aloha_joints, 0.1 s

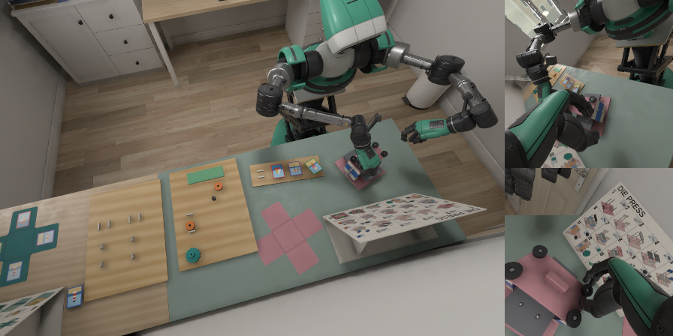R joints 127 38 -104 100 85 -60 43, 578 -54 121, -1 -1 -100, 91 41 -1, 28, tips 15 25 124, 24 68 126, 6 68 125, -10 41 66, -22 39 60. L joints 116 34 -83 63 132 -104 -78, 541 143 197, 0 0 -100, 49 87 0, 34, tips 15 -22 124, 23 -71 126, 7 -71 125, -10 -40 66, -22 -39 59. Torso joints 173. Base. Camera 887 -567 1021, -43 8 -90, 25 97 -4
[2.026, 0.591, -1.451, 1.100, 2.307, -1.813, -1.360, 0.35, 0.015, -0.022, 0.124, 0.023, -0.071, 0.126, 0.007, -0.071, 0.125, -0.010, -0.040, 0.066, -0.022, -0.039, 0.059, 2.214, 0.658, -1.820, 1.751, 1.482, -1.040, 0.744, 0.30, 0.015, 0.025, 0.124, 0.024, 0.068, 0.126, 0.006, 0.068, 0.125, -0.010, 0.041, 0.066, -0.022, 0.039, 0.060, 0.173, 0.000, 0.000, 0.000]

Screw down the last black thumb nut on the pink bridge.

[2.026, 0.590, -1.451, 1.098, 2.306, -1.814, -1.361, 0.35, 0.015, -0.022, 0.124, 0.023, -0.071, 0.126, 0.006, -0.072, 0.125, -0.010, -0.040, 0.066, -0.021, -0.039, 0.059, 2.099, 0.697, -1.708, 1.637, 1.753, -0.990, 0.098, 0.30, 0.015, 0.025, 0.124, 0.024, 0.068, 0.126, 0.006, 0.068, 0.125, -0.010, 0.041, 0.066, -0.022, 0.039, 0.060, 0.173, 0.000, 0.000, 0.000]
